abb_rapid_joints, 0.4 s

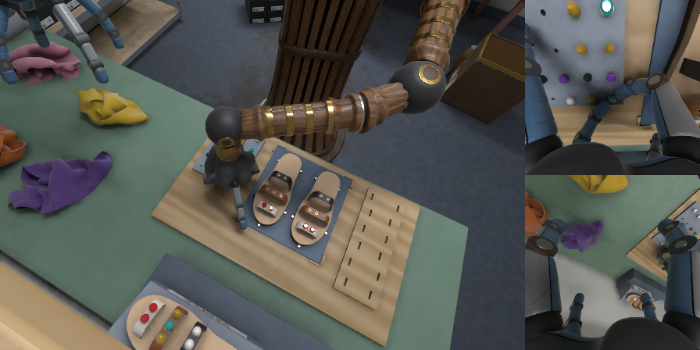R joints 93 92 -68 110 95 -95 -43, 555 -608 350, 28 1 -96, 47 87 14, 195, tips 0 -110 179, 109 0 179, 0 109 179, -109 0 179. L joints -9 78 -90 66 79 -85 8, 650 -264 28, 0 0 -100, -38 93 0, 22, tips 0 21 163, 146 0 158, 0 -20 163, -146 0 158. Torso joints 265. Camera 945 -174 743, -42 0 -91, -13 99 6
T_ROB_R: MoveAbsJ [93.2,92.1,-67.5,109.5,95.1,-94.7,-43.1], vmax, fine, tool0;
T_ROB_R: g_MoveTo 195.4;
T_ROB_R: Set_thumb [0.0,-109.6,178.9];
T_ROB_R: Set_index [109.4,0.0,179.0];
T_ROB_R: Set_middle [0.0,109.4,179.0];
T_ROB_R: Set_ring [-109.4,0.0,179.0];
T_ROB_L: MoveAbsJ [-9.4,78.4,-89.7,66.3,78.7,-85.5,8.3], vmax, fine, tool0;
T_ROB_L: g_MoveTo 21.7;
T_ROB_L: Set_thumb [0.0,20.9,163.2];
T_ROB_L: Set_index [145.6,0.0,157.5];
T_ROB_L: Set_middle [-0.2,-20.4,162.9];
T_ROB_L: Set_ring [-146.0,0.0,157.7];
Set_torso [265.3];

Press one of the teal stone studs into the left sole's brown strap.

T_ROB_R: MoveAbsJ [93.2,92.1,-67.6,109.5,95.0,-94.6,-43.1], vmax, fine, tool0;
T_ROB_L: MoveAbsJ [-9.4,77.9,-89.8,66.1,78.3,-85.1,8.3], vmax, fine, tool0;
T_ROB_L: g_MoveTo 8.4;
T_ROB_L: Set_thumb [0.0,13.1,162.8];
T_ROB_L: Set_index [145.5,0.0,157.7];
T_ROB_L: Set_middle [-0.2,-13.1,162.8];
T_ROB_L: Set_ring [-145.3,0.0,158.1];
Set_torso [266.3];
